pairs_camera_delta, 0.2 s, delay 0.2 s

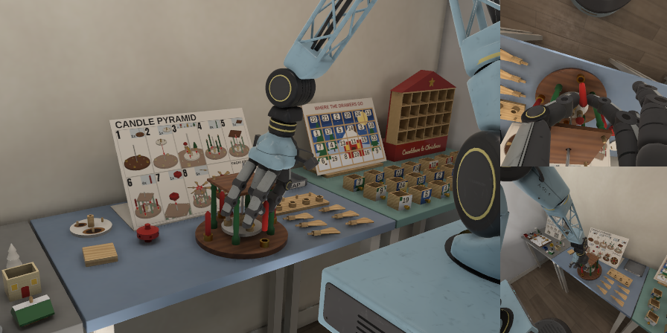R 36 89 1079, -18 93 33, -65 14 -74, 8, tips 0 -18 175, 30 94 177, 0 13 178, -30 98 175. Camera 534, 3 -95 -30

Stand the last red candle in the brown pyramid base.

position x=+0 y=+15 z=+4 rotation rx=+0.3 ry=+0.0 rz=+0.0 grip=-8 thumb thumb_x=+0 thumb_y=+10 thumb_z=-4 index index_x=+0 index_y=+0 index_z=+0 middle middle_x=+0 middle_y=-16 middle_z=-7 ring ring_x=+0 ring_y=+0 ring_z=+0
